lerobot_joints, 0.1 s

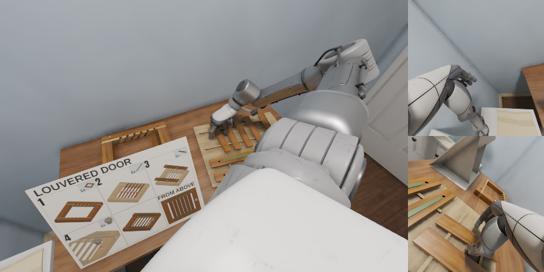R joints -14 88 -34 86 -28 41 68, 369 -559 44, 2 2 -100, 55 84 3, 28, tips 14 20 134, 16 81 136, 7 47 80, -11 43 71. L joints 82 79 -38 119 86 -98 58, 582 304 579, 0 0 -100, -100 0 0, 104, tips 9 10 133, 25 -112 135, 6 -113 135, -11 -113 131. Torso joints 876. Base. Head -54 50. Camera 99 -64 691, 38 -52 -77, -81 -59 0
{"right_j1.pos": -14.2, "right_j2.pos": 87.9, "right_j3.pos": -34.1, "right_j4.pos": 85.8, "right_j5.pos": -28.1, "right_j6.pos": 41.4, "right_j7.pos": 67.6, "right_grip.pos": 27, "right_thumb_x.pos": 13.5, "right_thumb_y.pos": 20.1, "right_thumb_z.pos": 134.4, "right_index_x.pos": 16.3, "right_index_y.pos": 81.1, "right_index_z.pos": 135.6, "right_middle_x.pos": 7.1, "right_middle_y.pos": 47.2, "right_middle_z.pos": 79.9, "right_ring_x.pos": -11.0, "right_ring_y.pos": 43.4, "right_ring_z.pos": 71.3, "left_j1.pos": 82.1, "left_j2.pos": 78.9, "left_j3.pos": -37.9, "left_j4.pos": 118.7, "left_j5.pos": 86.0, "left_j6.pos": -97.7, "left_j7.pos": 58.0, "left_grip.pos": 100, "left_thumb_x.pos": 8.8, "left_thumb_y.pos": 10.0, "left_thumb_z.pos": 133.1, "left_index_x.pos": 24.9, "left_index_y.pos": -112.4, "left_index_z.pos": 134.9, "left_middle_x.pos": 6.5, "left_middle_y.pos": -112.6, "left_middle_z.pos": 135.3, "left_ring_x.pos": -11.3, "left_ring_y.pos": -113.3, "left_ring_z.pos": 131.3, "t1.pos": 876.1, "forward.pos": 0.0, "left.pos": 0.0, "turn_left.pos": 0.0, "pan.pos": -53.9, "tilt.pos": 49.9}

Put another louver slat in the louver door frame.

{"right_j1.pos": -13.4, "right_j2.pos": 86.6, "right_j3.pos": -35.0, "right_j4.pos": 84.8, "right_j5.pos": -28.8, "right_j6.pos": 41.3, "right_j7.pos": 67.3, "right_grip.pos": 27, "right_thumb_x.pos": 14.0, "right_thumb_y.pos": 19.8, "right_thumb_z.pos": 134.5, "right_index_x.pos": 16.3, "right_index_y.pos": 80.8, "right_index_z.pos": 135.6, "right_middle_x.pos": 7.1, "right_middle_y.pos": 47.1, "right_middle_z.pos": 79.9, "right_ring_x.pos": -11.0, "right_ring_y.pos": 43.4, "right_ring_z.pos": 71.4, "left_j1.pos": 82.1, "left_j2.pos": 78.9, "left_j3.pos": -37.9, "left_j4.pos": 118.7, "left_j5.pos": 86.0, "left_j6.pos": -97.6, "left_j7.pos": 58.0, "left_grip.pos": 100, "left_thumb_x.pos": 8.8, "left_thumb_y.pos": 10.0, "left_thumb_z.pos": 133.1, "left_index_x.pos": 24.9, "left_index_y.pos": -112.4, "left_index_z.pos": 134.9, "left_middle_x.pos": 6.5, "left_middle_y.pos": -112.6, "left_middle_z.pos": 135.3, "left_ring_x.pos": -11.3, "left_ring_y.pos": -113.3, "left_ring_z.pos": 131.3, "t1.pos": 876.2, "forward.pos": 0.1, "left.pos": 0.1, "turn_left.pos": 0.0, "pan.pos": -53.8, "tilt.pos": 49.8}
